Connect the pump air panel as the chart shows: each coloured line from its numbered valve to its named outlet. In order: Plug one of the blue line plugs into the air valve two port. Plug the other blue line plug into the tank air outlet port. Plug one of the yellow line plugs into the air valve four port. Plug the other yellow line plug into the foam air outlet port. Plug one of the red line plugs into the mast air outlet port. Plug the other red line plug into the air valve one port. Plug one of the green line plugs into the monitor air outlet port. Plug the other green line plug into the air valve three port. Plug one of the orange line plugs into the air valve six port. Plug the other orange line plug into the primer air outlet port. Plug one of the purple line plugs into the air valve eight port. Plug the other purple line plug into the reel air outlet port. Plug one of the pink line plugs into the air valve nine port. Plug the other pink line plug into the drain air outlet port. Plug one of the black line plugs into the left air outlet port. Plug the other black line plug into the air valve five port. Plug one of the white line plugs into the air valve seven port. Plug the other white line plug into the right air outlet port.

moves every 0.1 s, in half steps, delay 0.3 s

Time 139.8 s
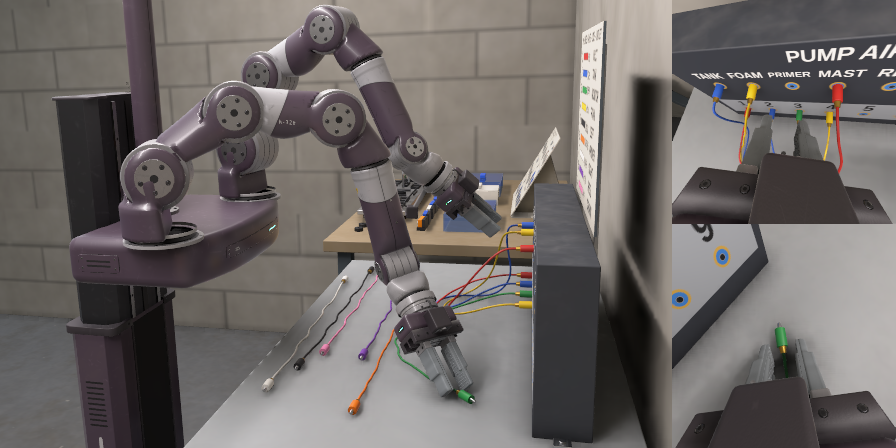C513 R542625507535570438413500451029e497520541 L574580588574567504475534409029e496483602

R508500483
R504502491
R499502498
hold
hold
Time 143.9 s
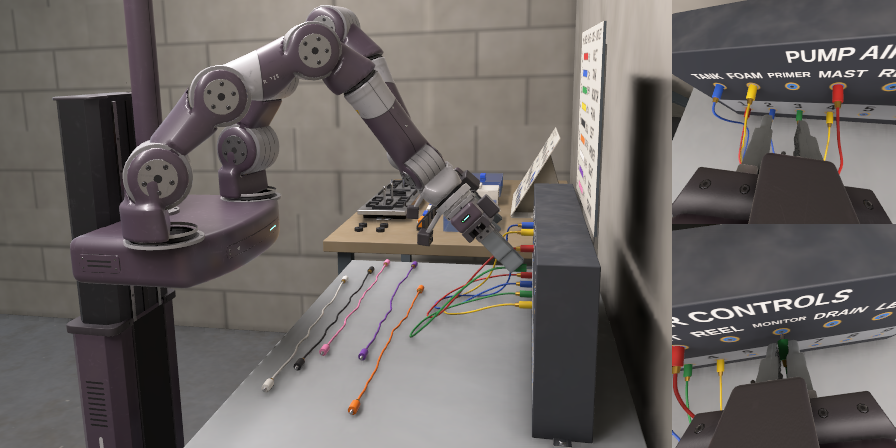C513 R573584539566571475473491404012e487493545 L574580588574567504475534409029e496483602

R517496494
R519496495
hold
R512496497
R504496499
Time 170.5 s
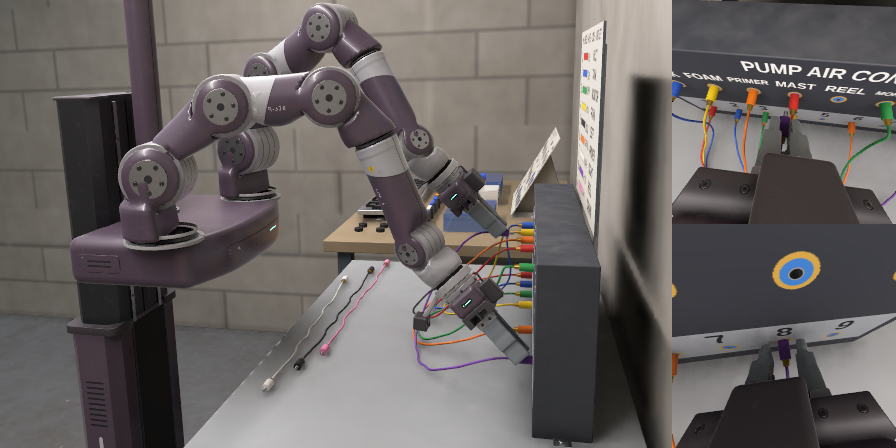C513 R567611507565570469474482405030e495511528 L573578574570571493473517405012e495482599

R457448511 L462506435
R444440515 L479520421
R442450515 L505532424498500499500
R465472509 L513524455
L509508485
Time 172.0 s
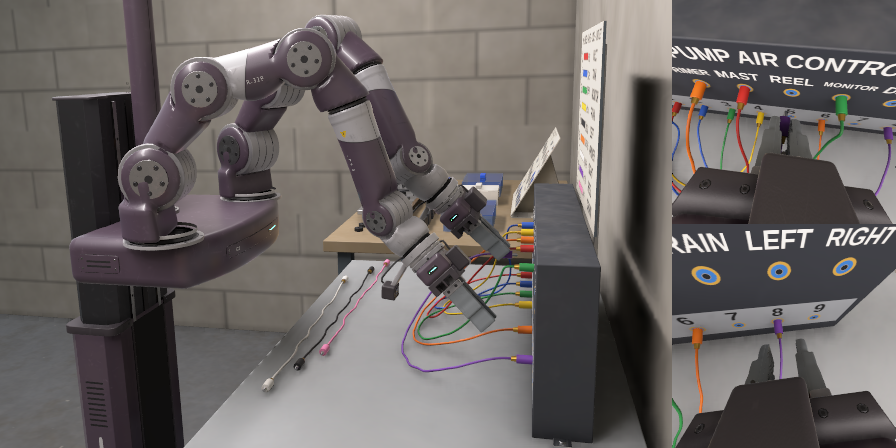C513 R555598510565570469474482405030e486497530 L570584557571570493474517405012e496488587

L505500497499500496500
L518502489496504486500
L523504486496504485500
L524500488497502490500
L523498492
L519496495
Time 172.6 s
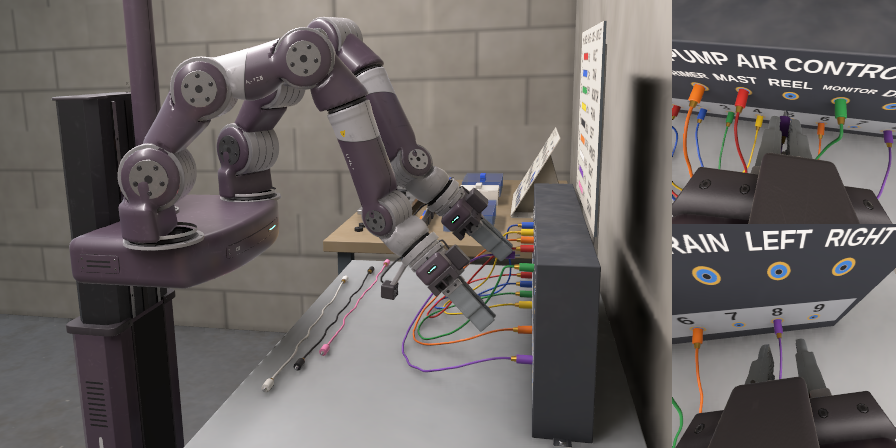C513 R555598510565570469474482405030e486496530 L572585556574567491473517405012e497490587

L515496496
L515496496
L515496496
L517496495
L517496495
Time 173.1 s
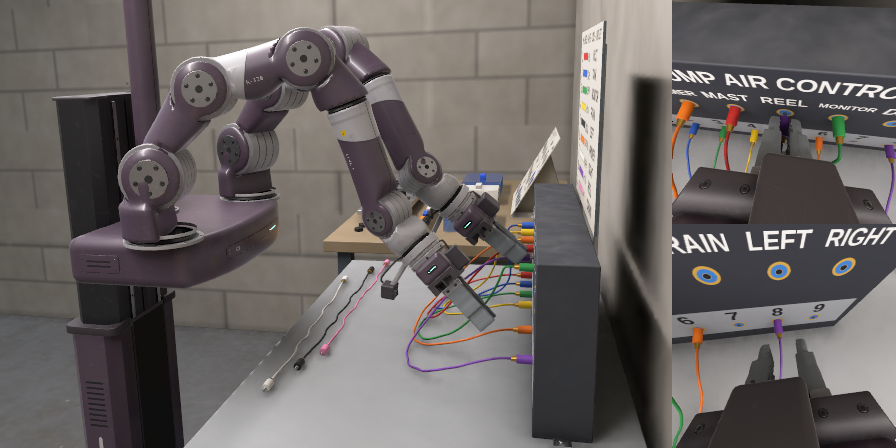C513 R554598510565570469474482405030e486496530 L577585553576565490473517405012e499493586

hold
L506496498
L496496501
L492496500
hold
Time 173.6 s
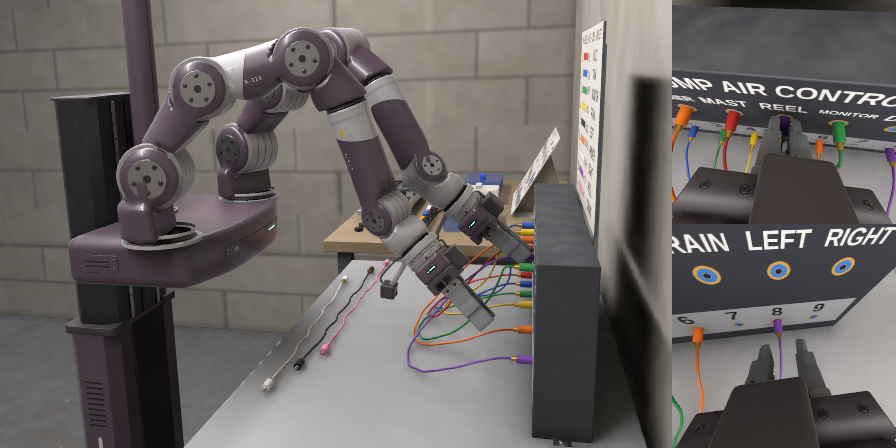C513 R554598510565570469474482405030e486497530 L579585553575565491473517405012e500494586

L492496500
hold
R496498501
L496496501500500500500
hold
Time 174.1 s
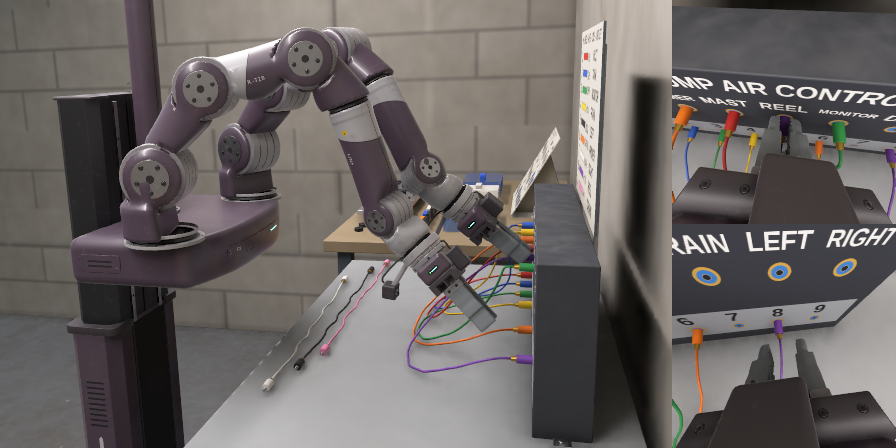C513 R555598510564570469474482405030e486496530 L579585553576564490474517405012e500493586

hold
hold
L498498501
hold
hold
hold
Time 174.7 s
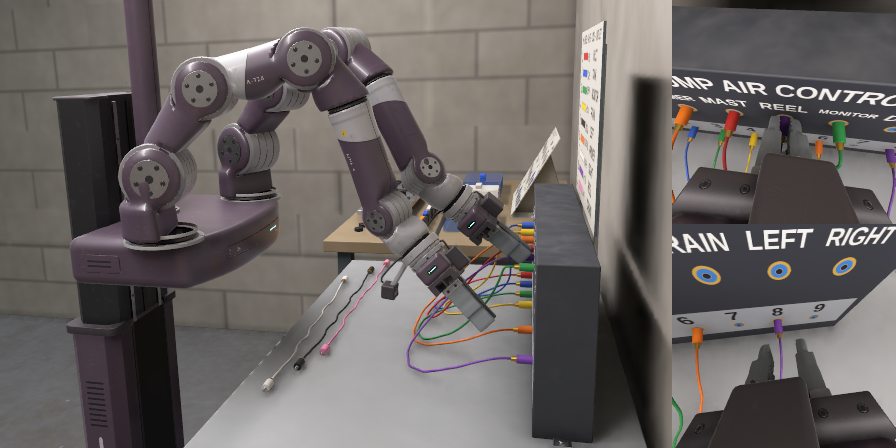C513 R555598510565570469474482405030e486496530 L579585553576564490474517405012e500494586

L498498501500500500517
hold
hold
hold
R495498503500502500500 L489494507
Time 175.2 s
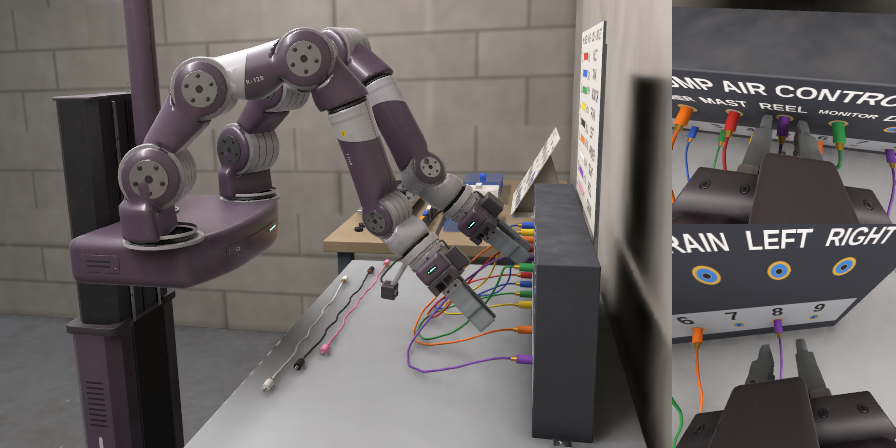C513 R555598510565570469474482405030e486496530 L579585553576564490474517405029e500494586

R479496514502516499500 L458474528498496501500
R461494525503528497500 L431456551498488501500
R452494529503534497500 L430466578498476501500
R450498530501536498500 L445486597497468503500
R453506527501536498500 L461504603497464503500
R455510526502536499500 L468516608499460502500
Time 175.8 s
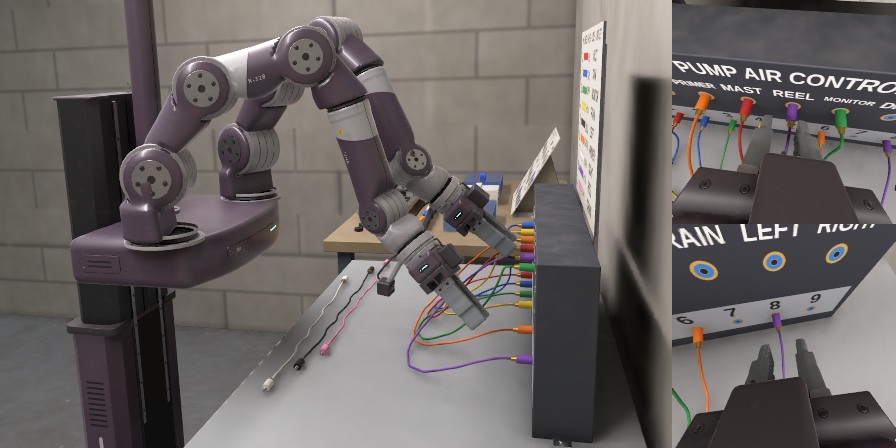C513 R551598513561570463464484408030e485495534 L571580558576564493477516404029e494487589

R453510527502534499500 L470524607499460502500
R451508527501534498500 L468528608497460503500
R449508528503536497500 L466528606496460501500
R450510530503536497500 L464530609496460501500
R450510530501536498500 L466530608496462501500
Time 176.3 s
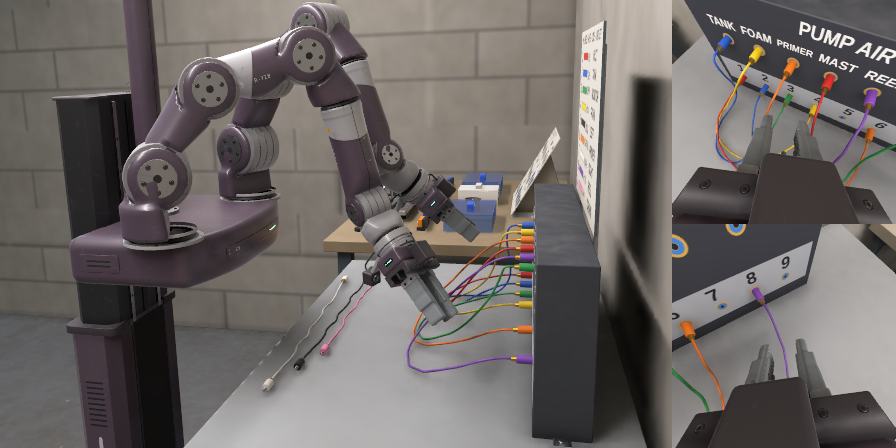C513 R538600520548570447436487424030e485495546 L560582586574566515509513401029e491482595

R450510530501536498500 L466530608498462501500
R449510528501536498500 L466530606498460499500
R451510527501534496500 L464530607498460499500
R452510529501534496500 L464530607496460499500
R450510530501536498500 L464530607496460499500
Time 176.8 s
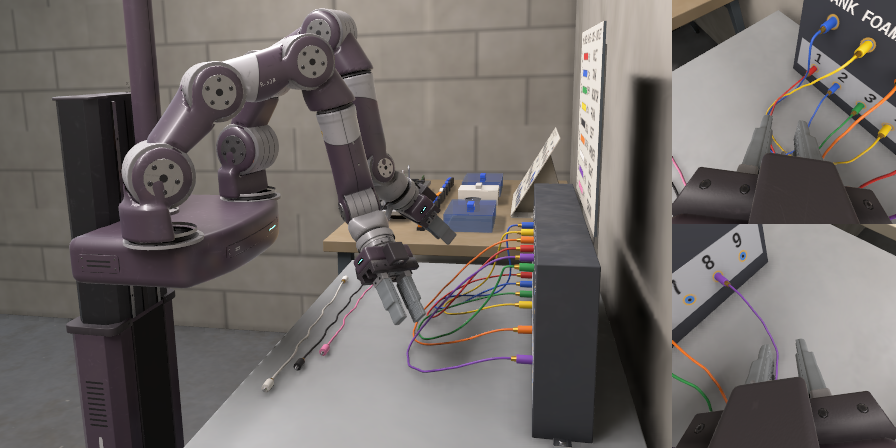C513 R525603528531570436414491449030e484498557 L552590614564568536542509410029e495485602

R450510530501536498500 L464530607498462499500
R452510529501536496500 L463530605498462499500
R451510527501536496500 L463528603498460499500
R451510527501536496500 L463528603498460499500
R450510530499534496500 L463530603497462497500
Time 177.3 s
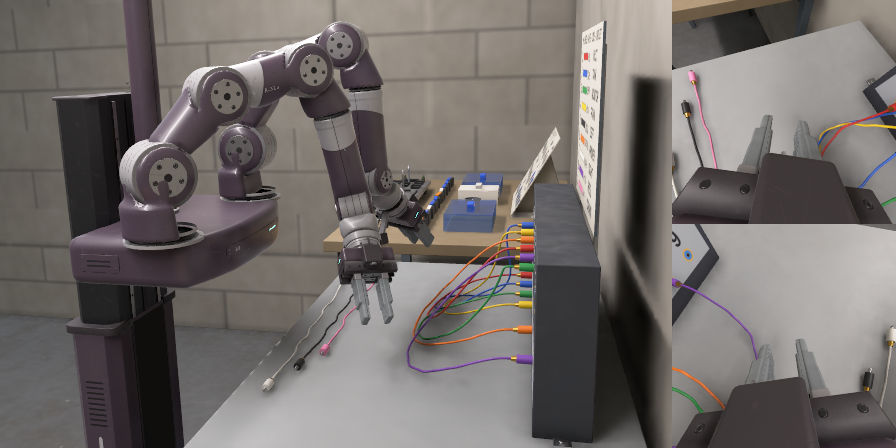C513 R512606536511570430402495479030e483501565 L544599643549569554571505430029e502491614

R450514530499534496500 L463534603497462497500
R450520530501536496500 L464538600499464496500
R455524526501534498500 L469538587499468498500
R473516515499520498500 L480522549499480498500
L491506515
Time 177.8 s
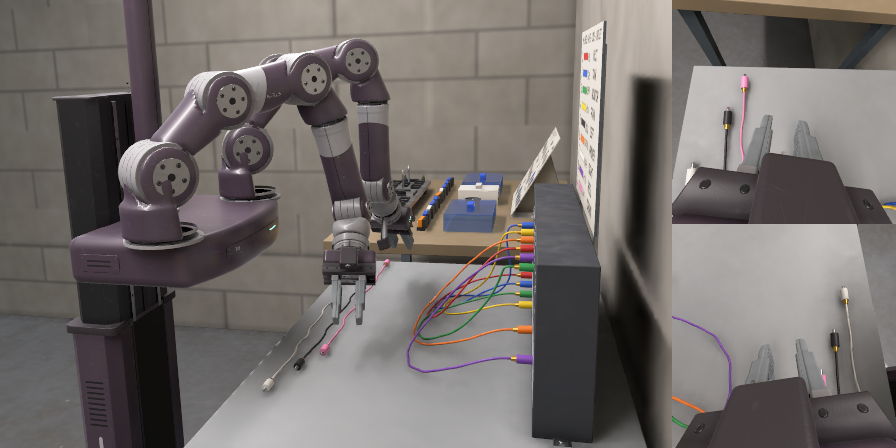C513 R499609545491570429401499511030e482505571 L535608671529571565591501459029e508498632

hold
hold
hold
hold
R500500500
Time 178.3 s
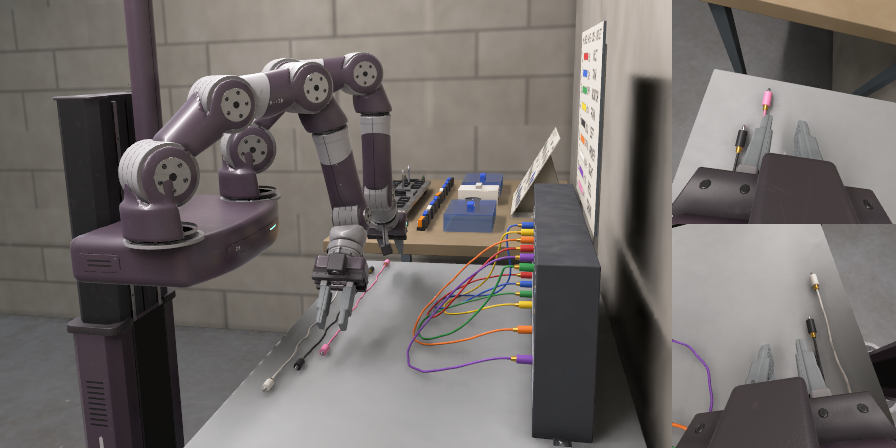C513 R493612548481570431404501526030e482508573 L531613683519571568596500473029e509504641

hold
R499500498
hold
hold
hold
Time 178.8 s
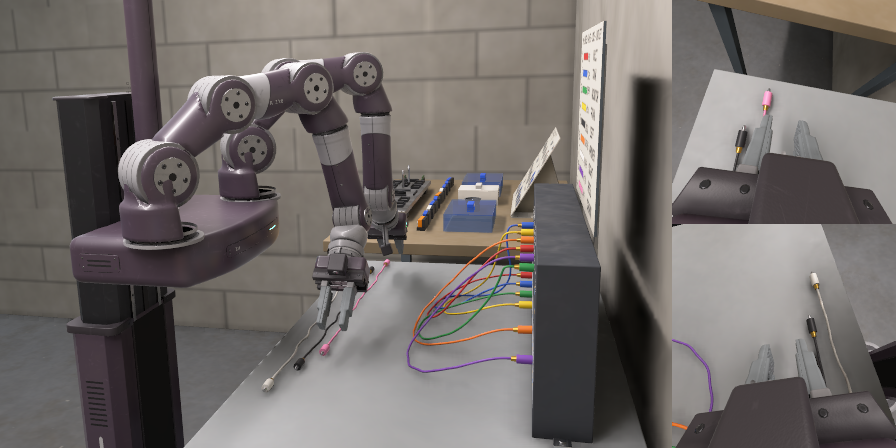C513 R493613549481570431404500526030e482509573 L531613683519571568596500473029e509504641

B497504500
B491514499
R496498501500500500500 L497498503 B486523499
R496496507 B485524499
B490516500
hold
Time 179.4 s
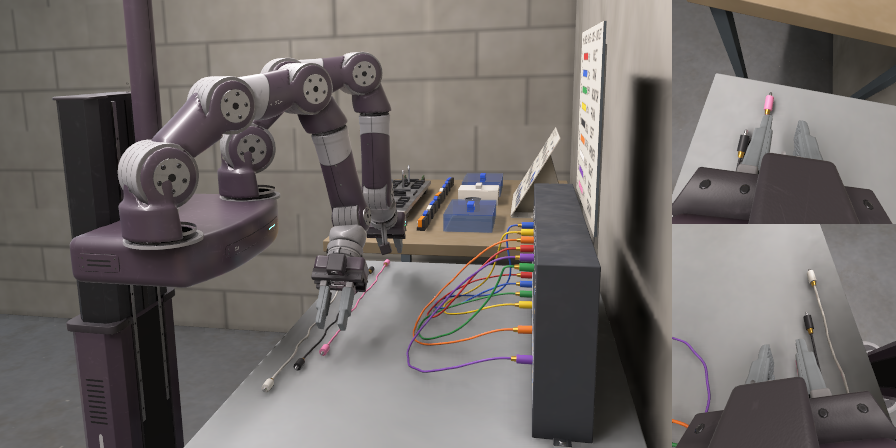C513 R492613552481571432404500527030e481509576 L530613686520570568596500473029e509504644

hold
hold
hold
hold
hold
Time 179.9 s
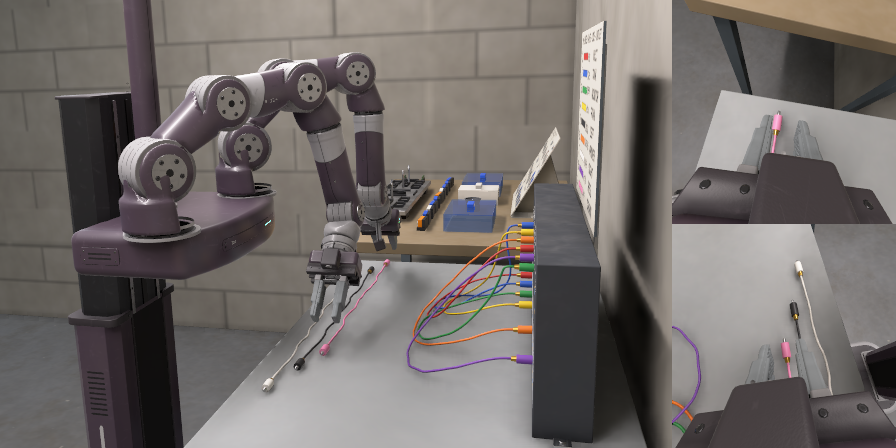C513 R490613558481570432404500527030e479509583 L528613693520570568596500473029e506503651

hold
hold
hold
R497502497 L496502501
R498524492 L493522514
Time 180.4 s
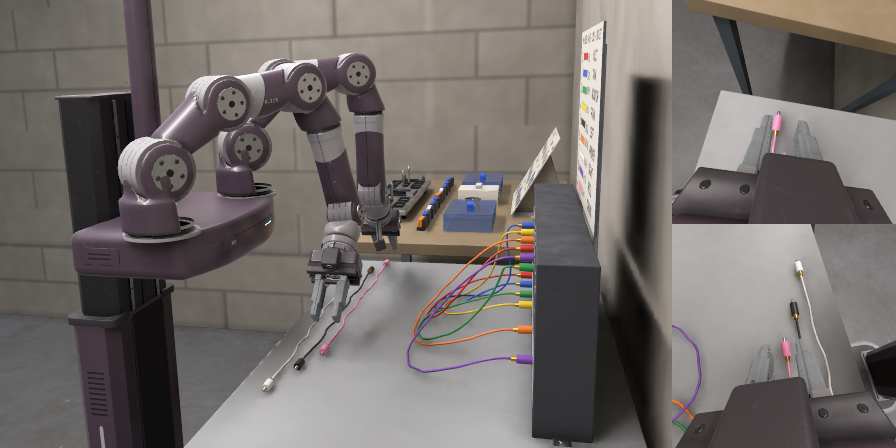C513 R490613559481570431404500527030e479509584 L528613694520571568596500473029e506504651

R500546484502500499500 L492542523500498500500
R498548484 L494546518
R497542488 L498540509
R496532493 L499528502
R497520497 L498516501
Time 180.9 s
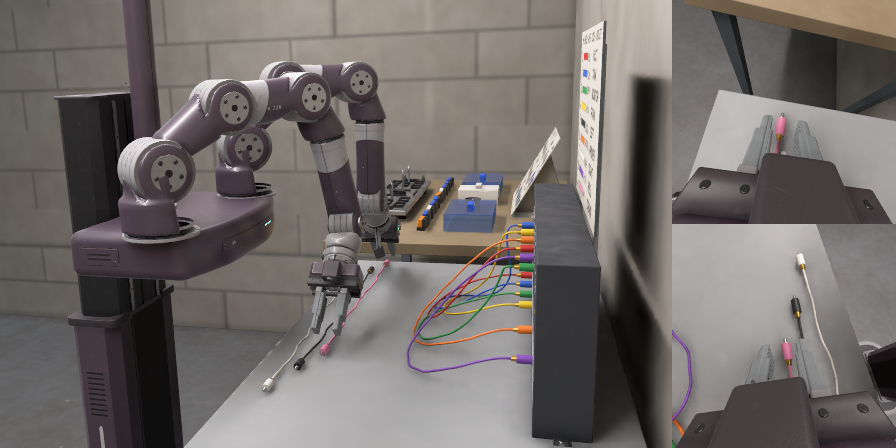C513 R490619557481571432404500527030e481513583 L527620697519571568596500474029e508509654

R498508499 L498508499
hold
hold
R498504499500500500470 L498500499500500500471
hold
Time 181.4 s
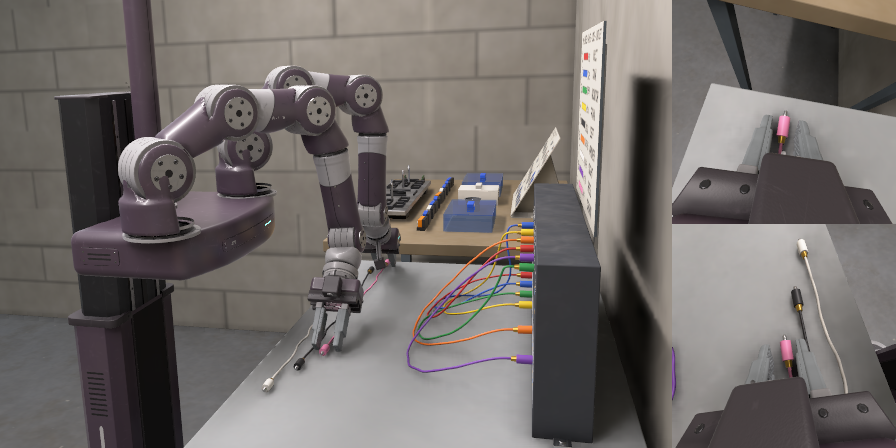C513 R490625556481571432404500527030e483519584 L527626698519571568596500474029e510516656

hold
hold
R501498496502498501500 L502494493500502500500
R517470495503488503500 L503466466500508500500
R535440491502478506500 L506436436500514500500
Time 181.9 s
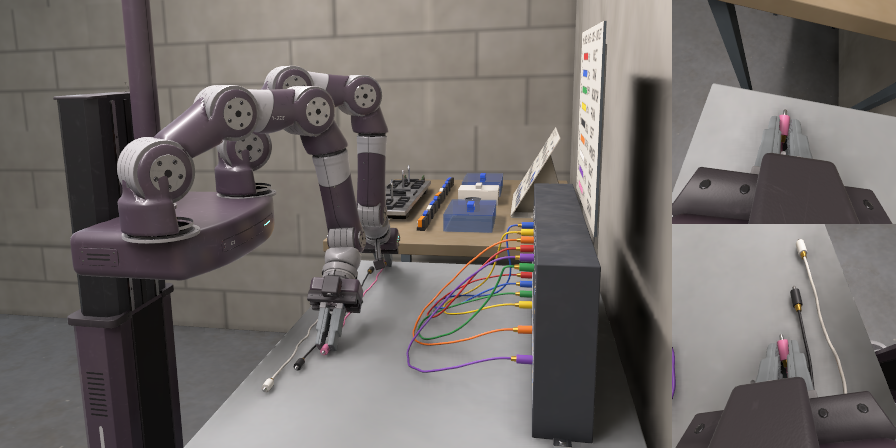C513 R490625556481570431404501527013e483519584 L527626698519571568596500474012e510516656

R541444475502470506500 L511432414500522500500
R542466456500466506500 L518444402500530500500
R544482447500464508500 L525456398500534500500
R546486447500462508500 L531462397498536501500
R546488447498462507500 L533464396498538501500
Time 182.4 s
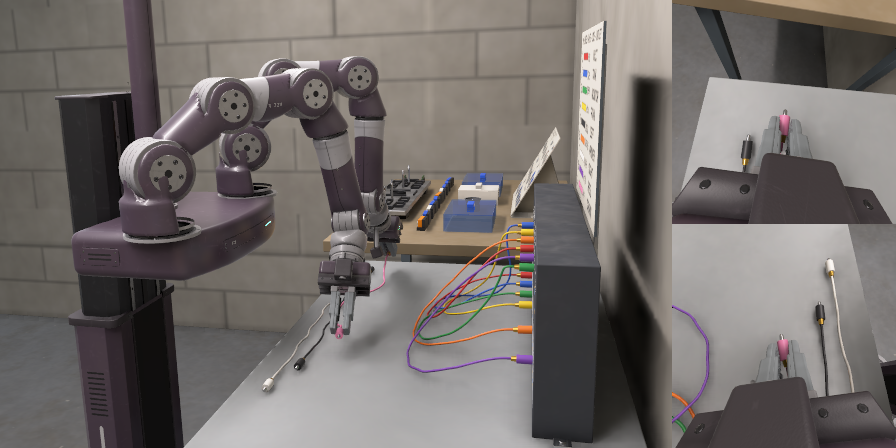C513 R498616552491571430401496509013e482511581 L530614683528570565592500461012e508506646

R544488447498462507500 L531464397500538500500
R542488446498462507500 L530464395500538500500
R543486445498462507500 L530464395498538501500
R544488447496462507500 L530464395498540501500
R544488447495462505500 L532462394500540500500
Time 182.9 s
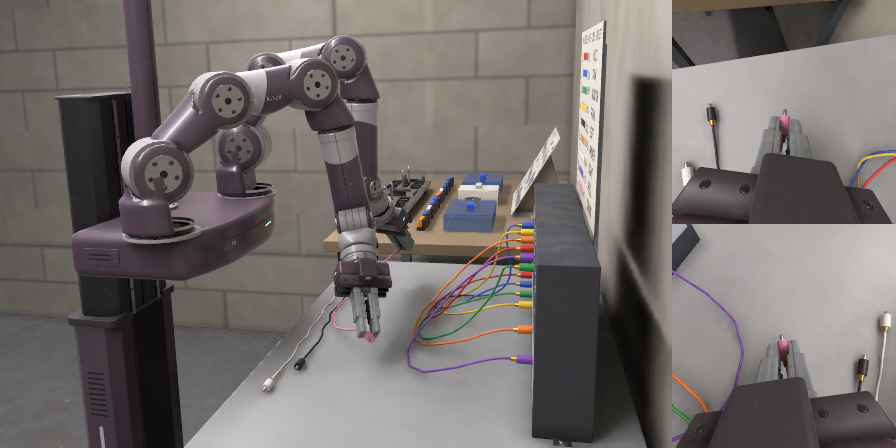C513 R510613537509571430404488475013e484507571 L538604656547571553574501433012e502495628

R544488447495462505500 L532462392500538500500
R544486447495464505500 L530464393498538501500
R544488449495464505500 L530464393498540501500
R543488449495462505500 L530462393498540501500
R543488449495462505500 L530462393498540499500
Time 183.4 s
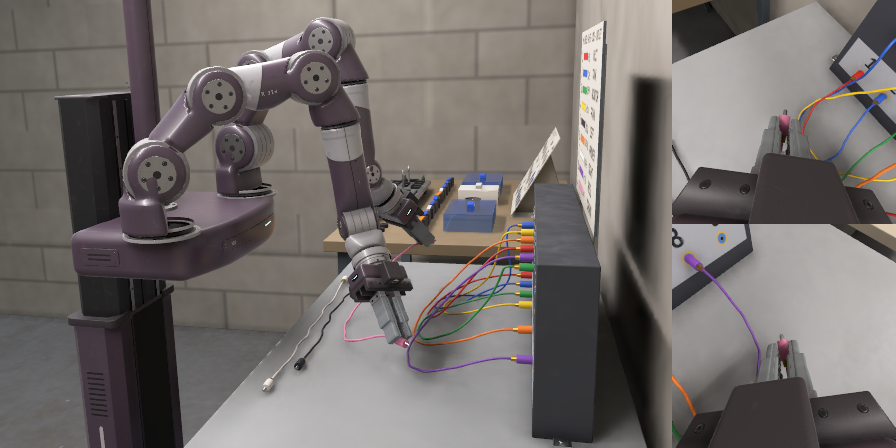C513 R523610523528569434419480445013e486504559 L546595627562571533546501411012e494487616

R543488449495462503500 L530462395498538499500
R544488449495462503500 L530462393500540500500
R543490449493464504500 L530462393500540500500
R544494449492464502500 L532464394498538501500
R549502450494464502500 L535466396498538501500
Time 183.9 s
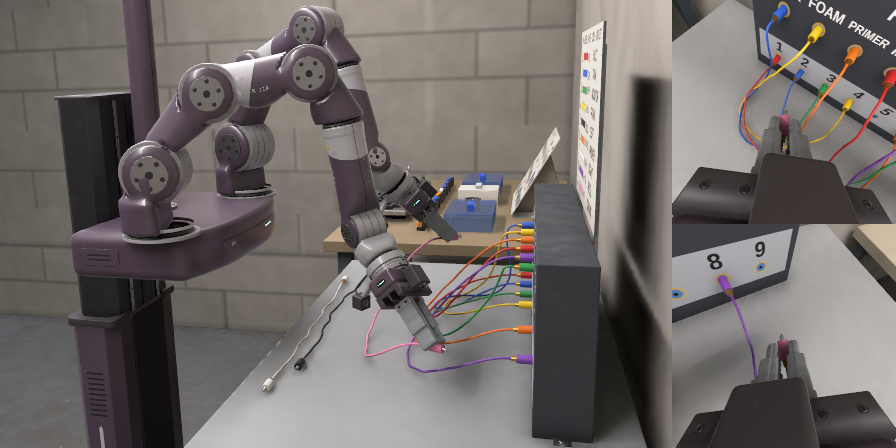C513 R535607509546568443444473422013e487502544 L554586599570571509512500401012e488482610

R558524452494466502500 L545476397498536501500
R561542457496474501500 L551486410498530499500
R538532473498484499500 L535494445498520499500
R513508493 L511494480
hold
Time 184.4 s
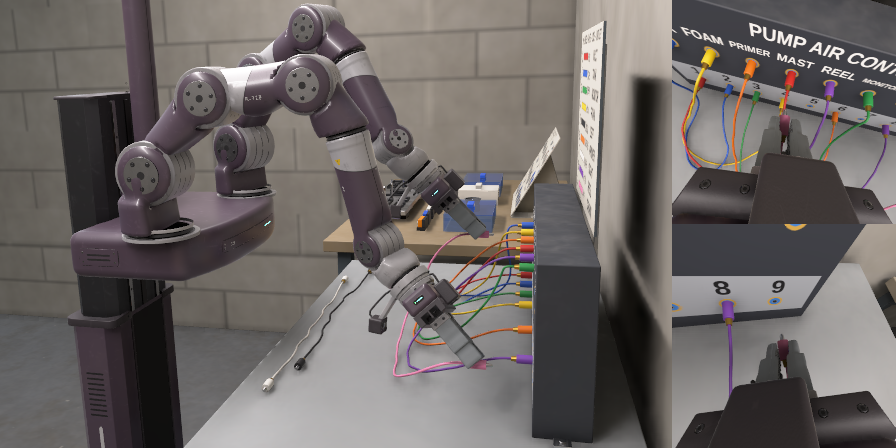C513 R549610495560567456471466410013e487506529 L564579571568572486479501402012e489482605

R495494503 L495494503
hold
hold
R502500499 L502502501
R501500502
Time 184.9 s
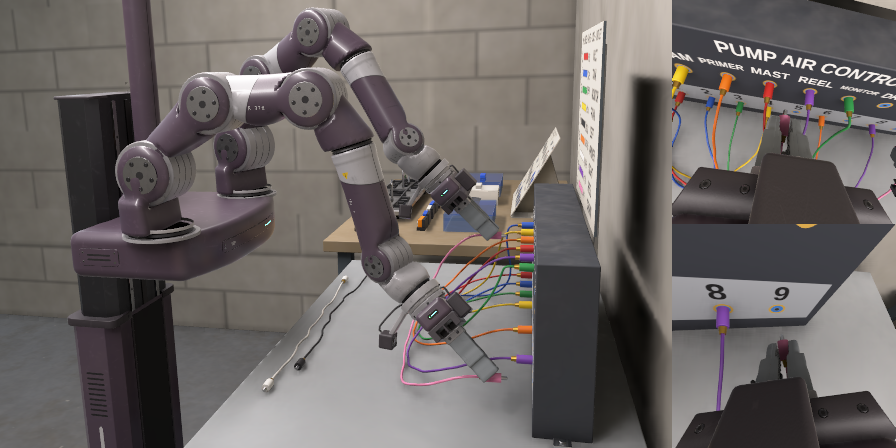C513 R552612493562566458475466409013e489511525 L567578566568571481473500404012e491484603

hold
hold
hold
hold
R518492499
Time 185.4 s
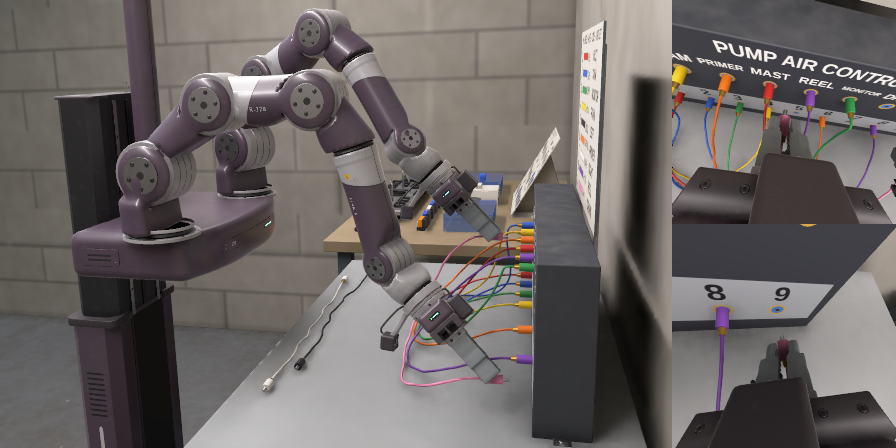C513 R553613493562566458475466409013e489512525 L568578566568571481473500404012e491484603

R536488497
R534492495
R526494495
R520496497
R518496497 L498498501
R516496498
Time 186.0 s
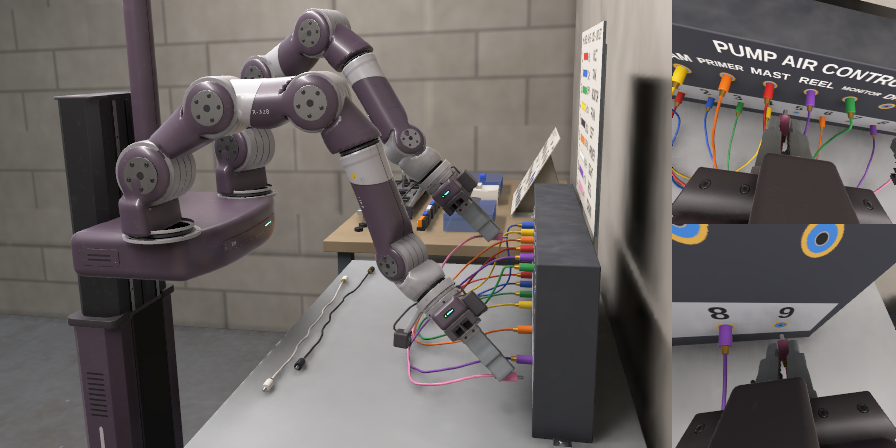C513 R559612492562566458475466409013e490513525 L568578566567571481473500404012e491484603

R518498497
R519498495
R519498495
hold
R512496497
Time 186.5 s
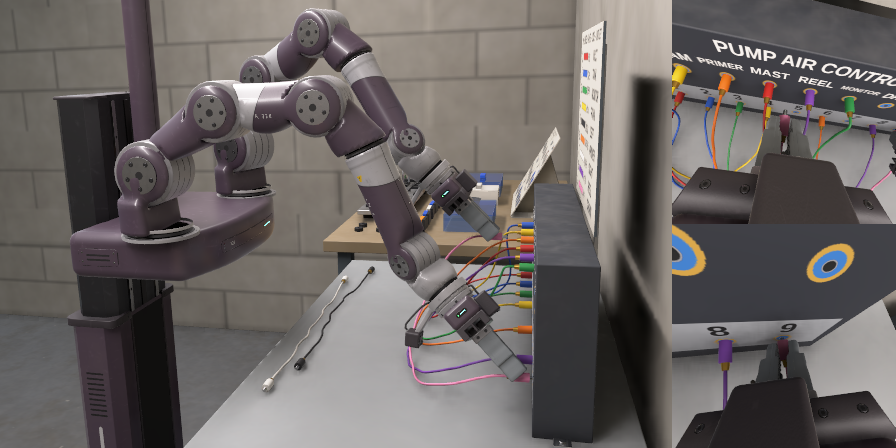C513 R562611491561567458475466409013e492514525 L567578566568571481473500404012e492484603

R504496499
R495496503
hold
R495496503
hold
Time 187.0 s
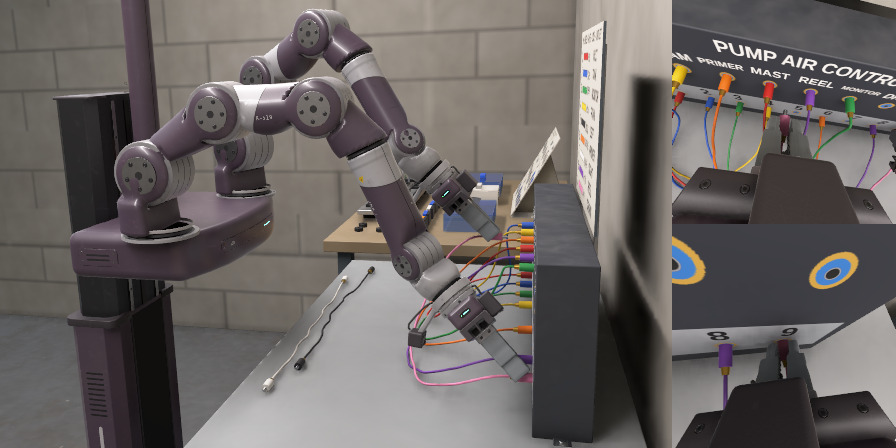C513 R563611490561567458475466409013e492515525 L568578566568571481473500404012e492484603

hold
R499496502
hold
hold
hold
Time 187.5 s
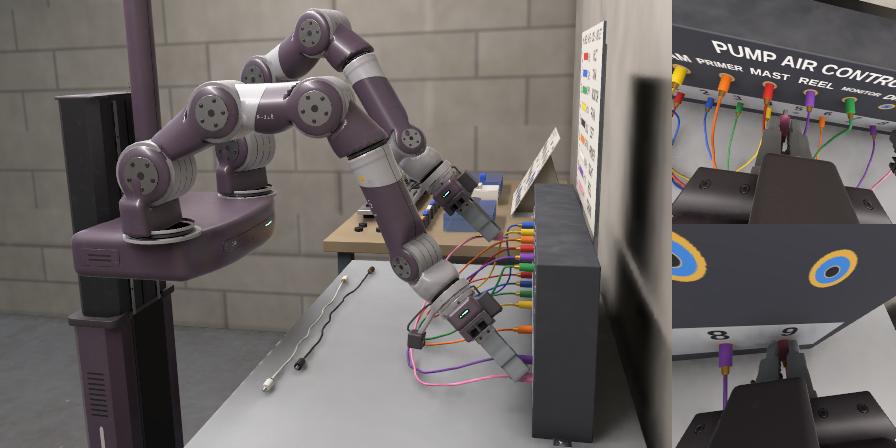C513 R563611490562566458475466409013e491514525 L568578566567571481473500404012e491484603

R499498502
hold
hold
hold
R498498501500500500517
hold
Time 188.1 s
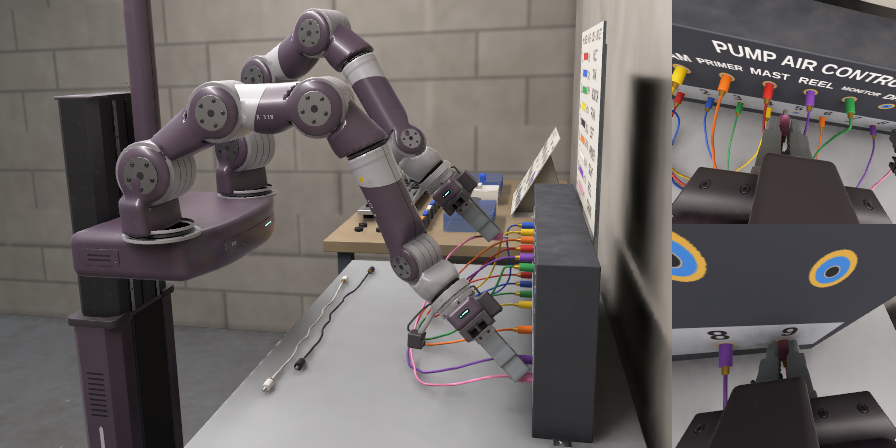C513 R563611491562566458475466409013e492515525 L568578566568571481473500404012e491484603

hold
hold
hold
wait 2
R489484505 L490498476
R473462507 L475496438
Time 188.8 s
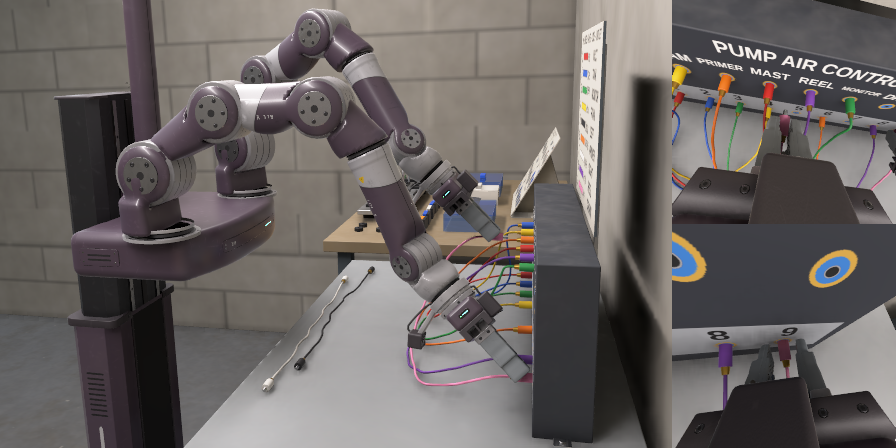C513 R563611490562566458475466409030e492515525 L568578566567571481473500404012e491484603

R463450508 L466494412
R458448505 L468496401
R456454499 L472502402
R456460491 L478508402
R459472478 L492518407
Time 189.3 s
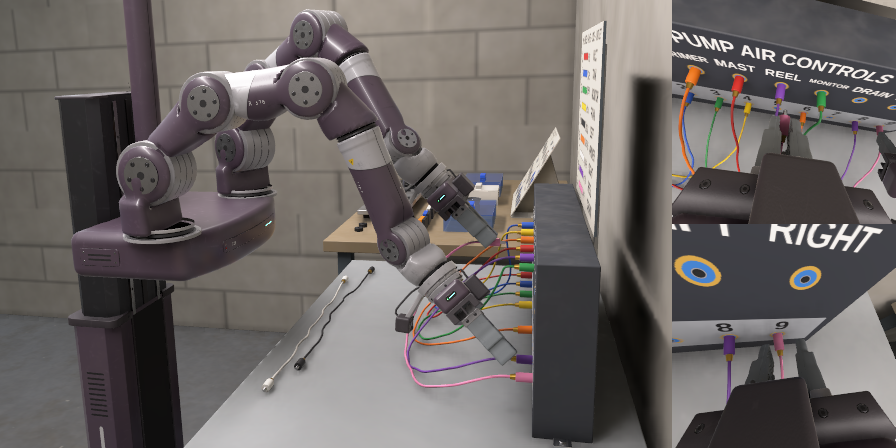C513 R557604492562566458475466409030e488507525 L563578552568571482474500404012e490485597

R465484462 L510530411
R476492465 L514526434
R490498484 L509510471
hold
hold
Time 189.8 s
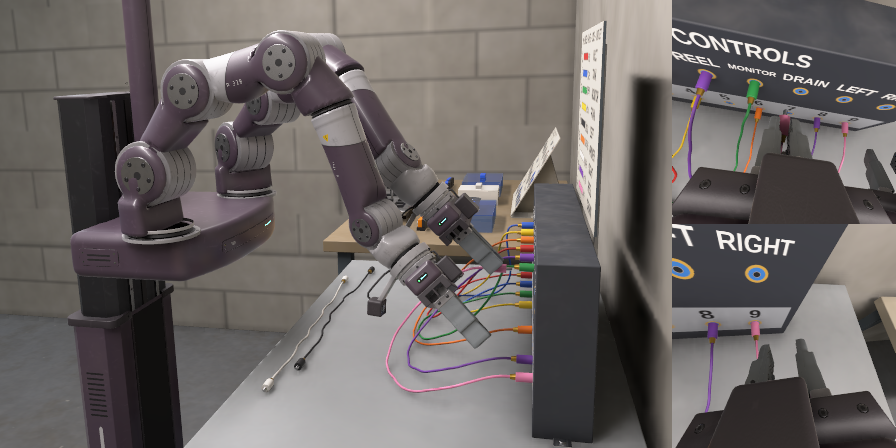C513 R547596486562566458475466409030e480498522 L560584527567572482474501404012e489496581

hold
hold
R498498501
R496496501 L497496503
hold
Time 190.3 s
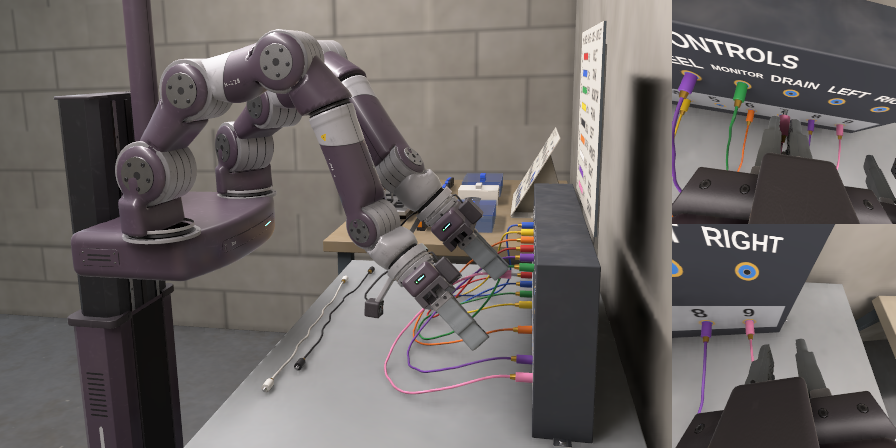C513 R547596485562566458475466409030e480497521 L561584525567571481473500404012e489499579

hold
hold
L502498501
L513504494
L522510490
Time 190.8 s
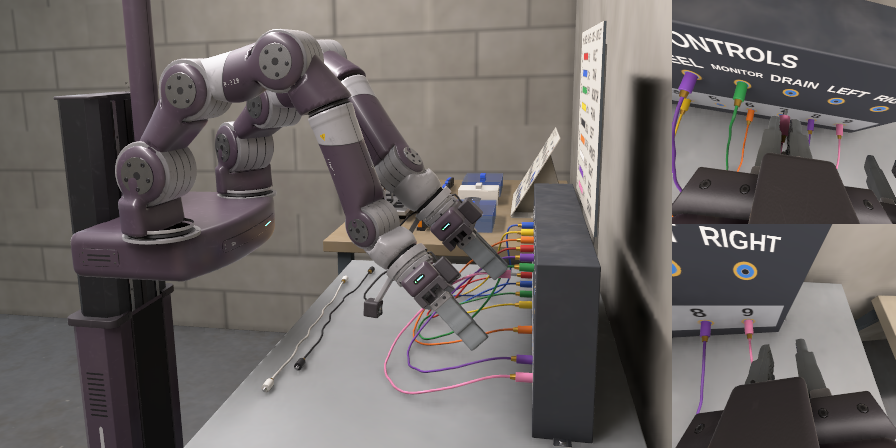C513 R546596485562566458475466409030e479497521 L561584525567571481473500404012e489499579

L527508491
L523500494499500498500
L519496495
L518496497
L516496498
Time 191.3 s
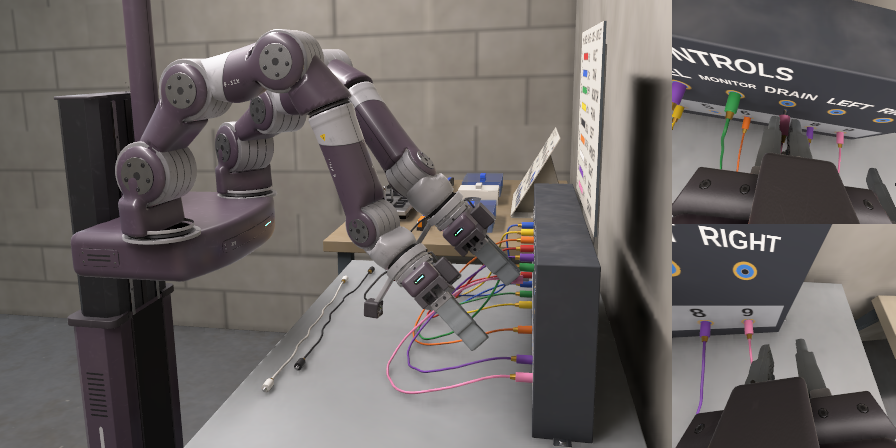C513 R546596484562566458475466409030e479497521 L566586522567572481473500404012e492503578

L518496497
L520496497
L520496497
hold
hold
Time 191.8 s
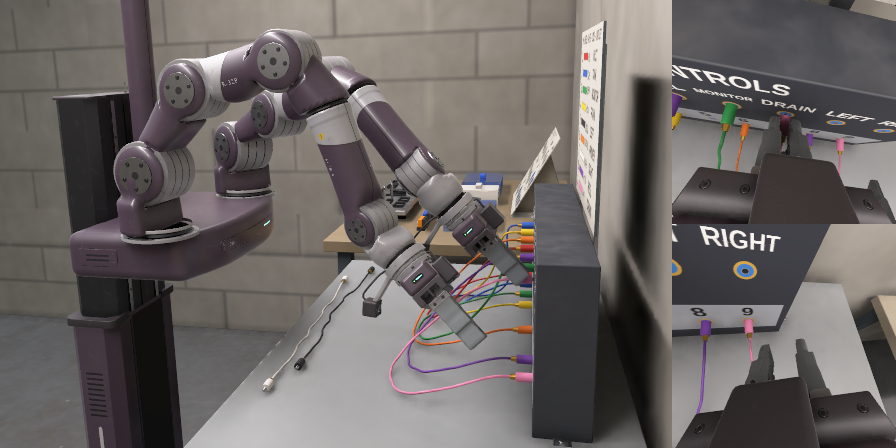C513 R546596485562566458475466409030e479497521 L569586521567572482473500404012e494507578

L506498500
L499498502
L497498503
hold
hold
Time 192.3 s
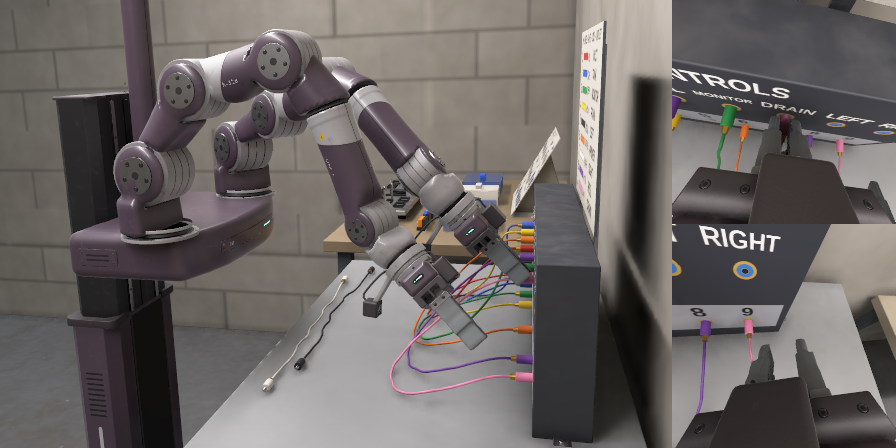C513 R546596485562566458475466409030e480497521 L569586521567572482473500404012e494507578

hold
hold
L497496503
hold
L495496503
hold
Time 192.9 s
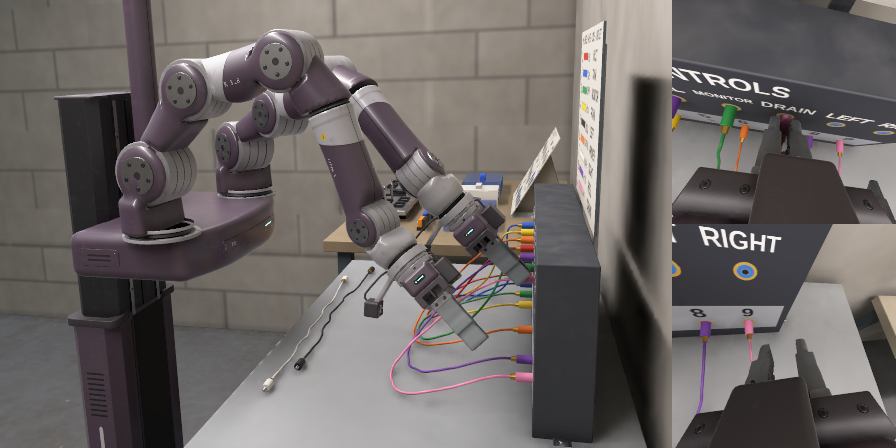C513 R546596485562566458475466409030e480497521 L569586521568571481473500404012e493506578

hold
L497496503
hold
hold
hold
L497498503
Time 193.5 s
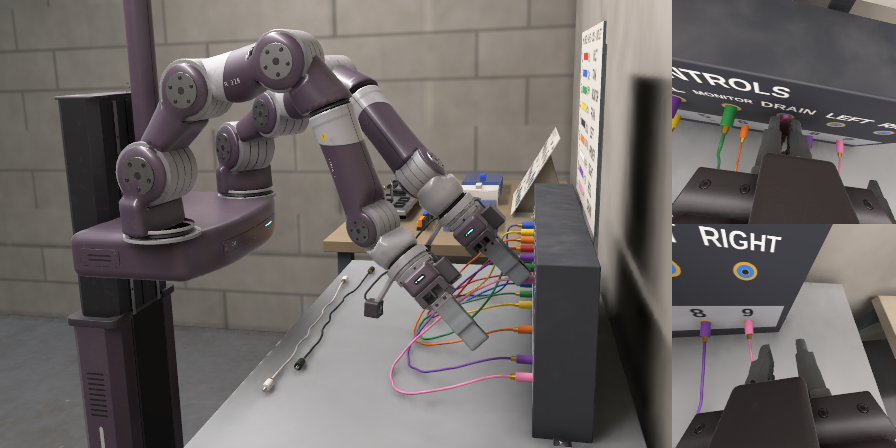C513 R546596485562566458475466409030e479497521 L569586521568571481473500404012e493506578

hold
hold
hold
L499498502
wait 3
L499498502500500500517
hold
hold
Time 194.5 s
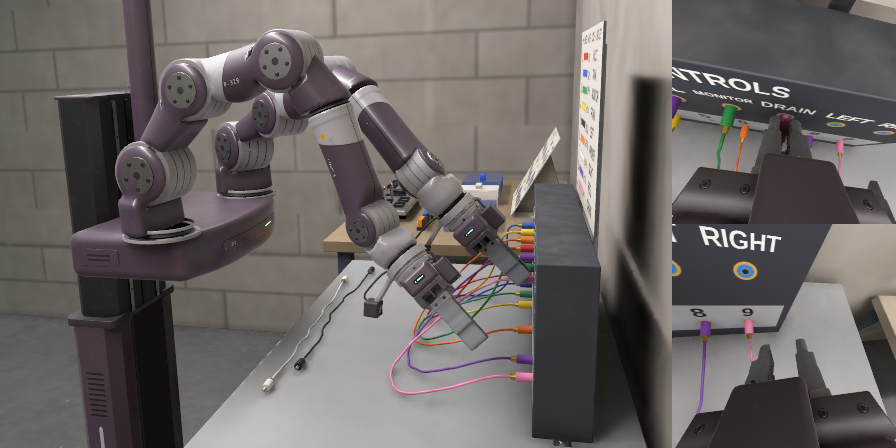C513 R546596485562566458475466409030e479497521 L569586521568571482473500404012e493506578

hold
L493496506
L467476525500496500500
L436456548500492500500
L431462574500484500500
